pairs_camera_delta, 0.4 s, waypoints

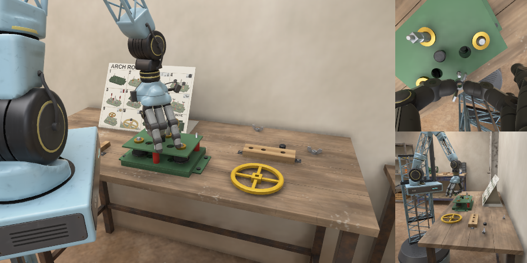R -136 9 934, 3 93 38, 51 31 -80, 10, tips 0 -20 158, 30 96 176, 0 13 161, -30 96 175. Base. Camera 510, -1 -92 -40

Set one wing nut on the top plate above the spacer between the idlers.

position x=+0 y=+6 z=+3 rotation rx=+2.7 ry=+1.1 rz=-2.5 grip=-10 thumb thumb_x=+0 thumb_y=+10 thumb_z=-6 index index_x=+0 index_y=+0 index_z=+0 middle middle_x=+0 middle_y=-16 middle_z=-9 ring ring_x=+0 ring_y=+0 ring_z=+0
